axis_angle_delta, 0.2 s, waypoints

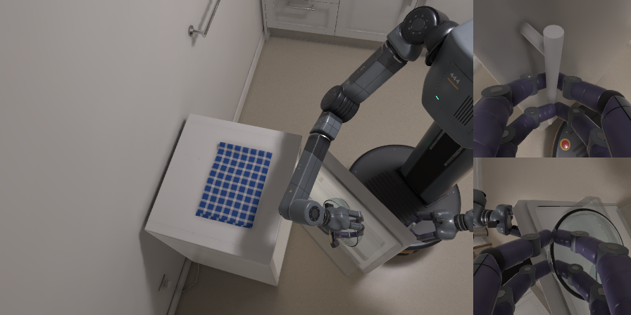R 487 110 392, -59 35 -72, 68 -26 -68, 0, tips 22 -7 175, 22 10 175, -22 7 175, -22 -9 175. L 270 195 209, 65 -40 -65, -53 -85 0, 0, tips 22 6 175, 22 -5 175, -22 -2 173, -22 9 177. Camera 854 271 1741, -9 -42 -90, -87 47 -13

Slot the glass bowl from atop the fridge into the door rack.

right position: -4.5 3.4 -6.1; rotation: -0.66 0.74 0.17 12.4; thumb: 0.0 2.4 -1.4; index: 0.0 -3.8 -2.4; middle: 0.0 -3.4 -2.2; ring: 0.0 3.5 -2.1
left position: 0.0 0.2 -0.1; rotation: 0.13 -0.24 0.96 0.8; gripper: 0.1; thumb: 0.0 -2.7 -1.6; index: 0.0 3.8 -2.6; middle: 0.0 3.3 -2.1; ring: 0.0 -4.1 -2.6
